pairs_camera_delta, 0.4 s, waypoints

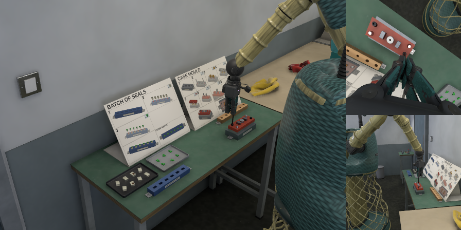R 290 -24 1860, -1 86 50, -48 44 -76, 5. Base. Camera 1058, 0 -86 -50

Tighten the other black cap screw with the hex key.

position x=+12 y=-3 z=+6 rotation rx=+0.0 ry=+47.8 rz=+27.8 grip=-5 | base forward=+0 left=+0 turn_left=+0.0
